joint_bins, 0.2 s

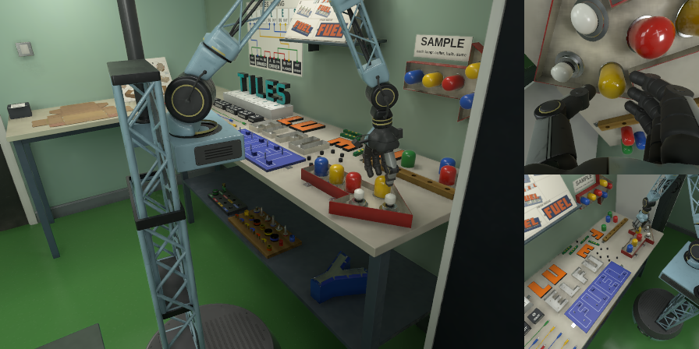R joints 22 37 2 118 4 17 -100, 629 -205 105, 14 -1 -99, 26 97 3, 56, tips 0 -40 176, 30 37 178, 0 39 179, -30 37 178. Torso joints 699. Camera -162 -1074 630, 34 84 -42, 92 -39 -4

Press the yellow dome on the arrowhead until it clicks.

131 127 131 128 129 129 126 92 128 128 128 128 128 128 128 128 128 128 128 128 128
